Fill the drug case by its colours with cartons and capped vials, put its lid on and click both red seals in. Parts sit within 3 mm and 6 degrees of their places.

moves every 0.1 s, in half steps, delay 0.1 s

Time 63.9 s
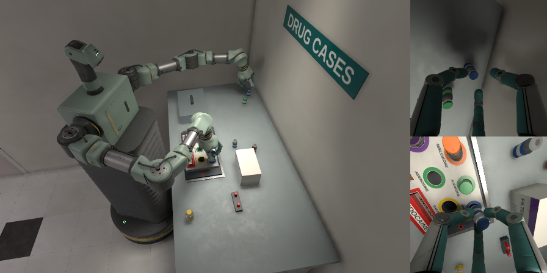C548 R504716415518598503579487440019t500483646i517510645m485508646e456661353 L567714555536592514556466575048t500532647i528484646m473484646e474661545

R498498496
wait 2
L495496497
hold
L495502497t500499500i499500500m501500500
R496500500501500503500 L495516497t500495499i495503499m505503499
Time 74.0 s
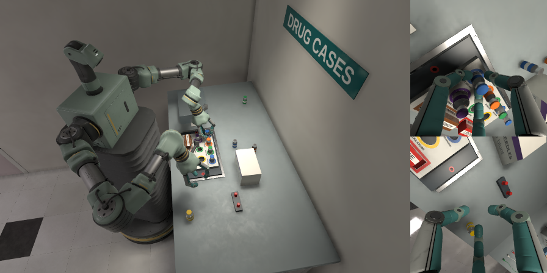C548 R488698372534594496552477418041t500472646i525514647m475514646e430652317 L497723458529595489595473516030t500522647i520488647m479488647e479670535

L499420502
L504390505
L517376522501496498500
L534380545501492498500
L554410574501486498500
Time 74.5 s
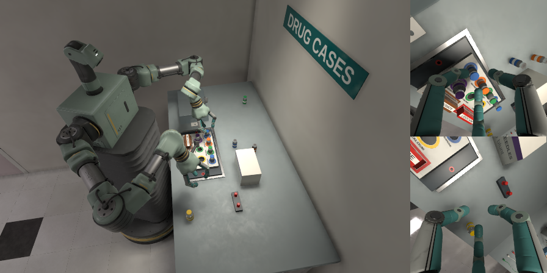C548 R488698372534594496552477418041t500472646i525514647m475514646e430652317 L498709459529595489595473517041t500529647i525486647m475485647e480661535

L572446595499482497500
L584478610499480497500
L592498616499478497500
L592508619500478496500
L594514620500478496500
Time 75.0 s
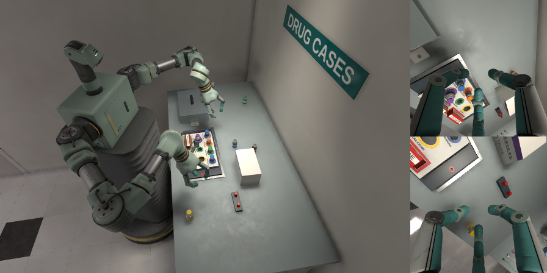C548 R488698372534594496552477418041t500472646i525514647m475514646e430652317 L511698476531595492592472527041t500529647i525486647m475485647e473655547

L591514621500478496500
L592514619500478496500
L592514619500478496500e480502523
L592514619501478494500
L592514619501476494500
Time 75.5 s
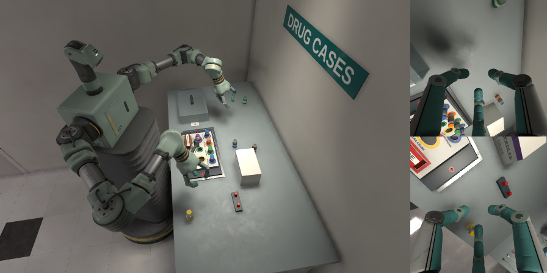C548 R488698372534594496552477418041t500472646i525514647m475514646e430652317 L529701498534594497587470540041t500529647i525486647m475485647e466656555

L592514619500476493500
L592514619500478493500
L591516618499478495500
L582526609499480495500
L571538593500482496500
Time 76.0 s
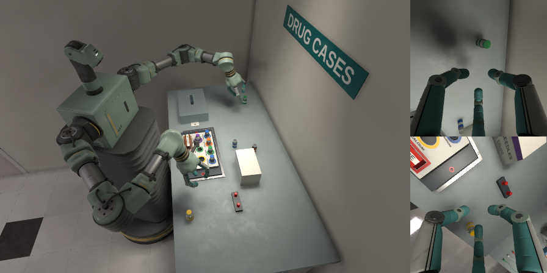C548 R488698372534594496552477418041t500472646i525514647m475514646e430652317 L546704519537593501580468551041t500529647i525486647m475485647e465657556

L547546562500488496500
L525546536
L509532512
L501518503
hold
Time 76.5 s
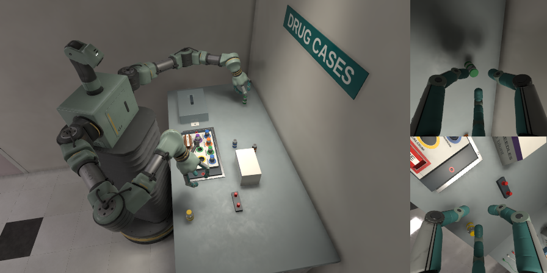C548 R488698372534594495552477418041t500472646i525514647m475514646e430652317 L557712534538592504574467558041t500529647i525486647m475485647e467661554

hold
hold
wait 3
L495494497
hold
hold
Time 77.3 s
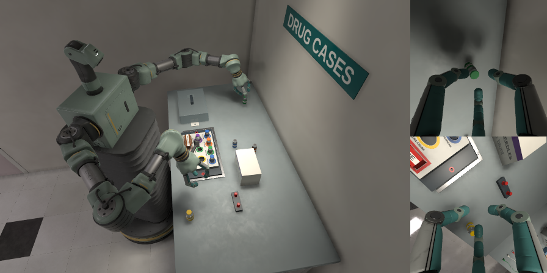C548 R488698372534594495552477418041t500472646i525514647m475514646e430652317 L557714534539592504574466559041t500529647i525486647m475485647e467662554

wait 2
L499512497i501500500m499500500
L499530497
L499548495
L498556496
L498550496
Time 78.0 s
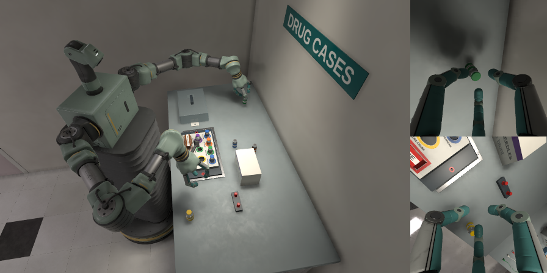C548 R488698372534594496552477418041t500472646i525514647m475514646e430652317 L557717534539592504574466559042t500529647i526486647m474485647e467663553

L498540499
hold
L497510498
L497502498
hold
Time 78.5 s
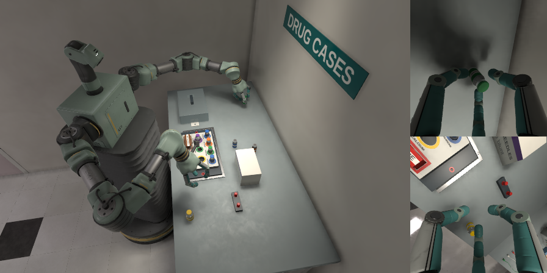C548 R488698372534594496552477418041t500472646i525514647m475514646e430652317 L558725534539592504574466559042t500529647i526485647m474485647e467667553

hold
hold
R491502483500504500500t500495500i504503500m496502500 Lt500495500i495502500m504502500
R484508465503508499500 L497498498t500494500i495503500
R471518439504514500500 Lt500494500i495503500m504503500
R462524415507518500500e427534450 Lt500494500i494503500m504503500
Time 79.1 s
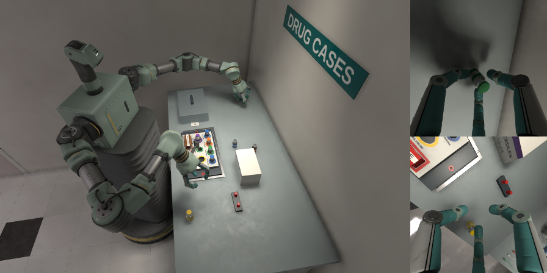C548 R488699371534594495551477417047t500468646i527516647m473516646e429652316 L558726534539592504574466559036t500525647i523487647m477487647e467667553

R452530395507522500500 Lt500494500i494503500m504503500
R449536386509524501500 Lt500494500i494503500m505502500
R452548395506522501500 Lt500494500i494504499m505502500
R458558413506520501500 Lt500499500i498502499m501500500
R472558442 Lt500495497i493504496m506504497
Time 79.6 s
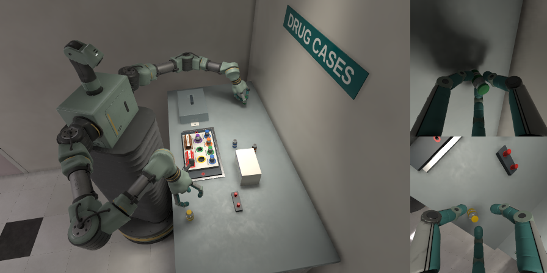C548 R480705353533594495539482410050t500467646i529517647m471516646e412658305 L557726533539592504574466559022t500517647i516490648m482489647e467667553

R484550465 L498494499t500491495i488507493m511507494
R491534483500504500500 L497476498t500488494i485509491m515509492
L490454489500502500500t500490495i486508492
L472436465502504501500
L452430435502508504500m514508493
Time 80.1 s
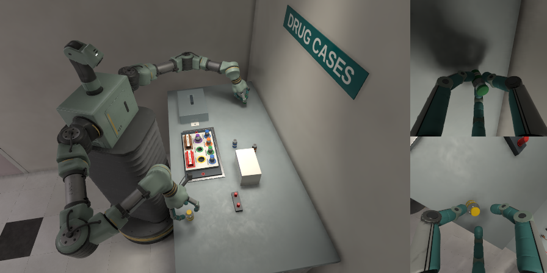C548 R477714345532595495534484407050t500467646i529517647m471516646e404663302 L557725533539592504574466559019t500516646i515491646m483490646e467666553

L432440407503512506500
L418452387502516508500
L410464377502518508500
L409468375501518510500
L407470374501518510500
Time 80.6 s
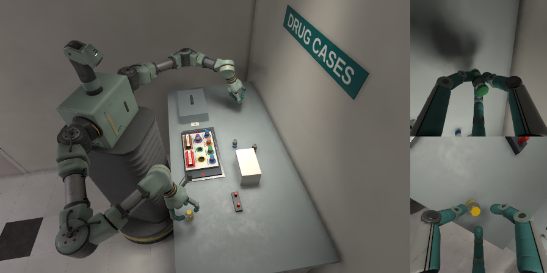C548 R477714345532595495534483407050t500467646i529517647m471516646e404663302 L546713516536593503579468552019t500516646i515491646m483490646e466661555

L407472374501518510500
L406472373501518510500
L406472373501518510500
L407470374502518508500
L407470374502518508500
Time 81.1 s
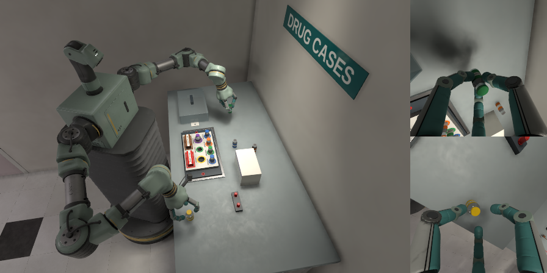C548 R477714345532595495534483407050t500467646i529517647m471516646e404663302 L529708492531595500586472542019t500516646i515491646m483490646e470659550

L407470374502518508500
L407472374501518510500
L407472374499518509500
L407472374499518509500
L407472374499518509500
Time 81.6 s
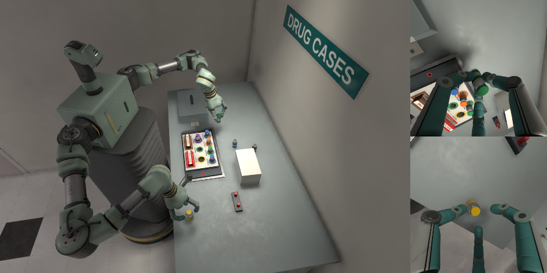C548 R477714345532595495534483407050t500467646i529517647m471516646e404663302 L511703468525597498592477531019t500516646i515491646m483490646e479656537

L406474375499520509500
L408490376499520509500
L411512383499518509500
L426550401499514506500i486507493m514509492
L444580425500510504500
